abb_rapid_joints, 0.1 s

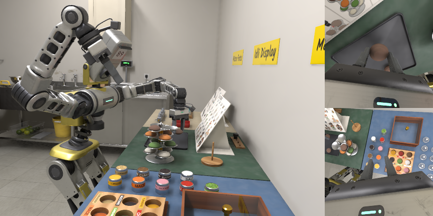R joints 155 75 -102 78 -68 110 -17, 369 -455 392, 50 29 -82, 50 -86 0, 32. L joints 107 43 -104 101 -79 85 22, 450 182 80, 1 0 -100, -57 -82 0, 51. Torso joints 333. Base. Camera 688 -1154 441, -24 96 -17, 97 25 4
T_ROB_R: MoveAbsJ [154.8,75.3,-101.8,77.6,-68.2,110.4,-16.7], vmax, fine, tool0;
T_ROB_R: g_MoveTo 32.1;
T_ROB_L: MoveAbsJ [106.8,42.9,-104.3,101.1,-78.6,84.7,21.7], vmax, fine, tool0;
T_ROB_L: g_MoveTo 51.4;
Set_torso [333.3];
Set_base [0.0,0.0,0.0];

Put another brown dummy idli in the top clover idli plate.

T_ROB_R: MoveAbsJ [154.8,75.3,-101.8,77.5,-68.2,110.4,-16.7], vmax, fine, tool0;
T_ROB_L: MoveAbsJ [110.6,38.0,-102.7,102.7,-74.3,86.7,24.6], vmax, fine, tool0;
T_ROB_L: g_MoveTo 45.6;
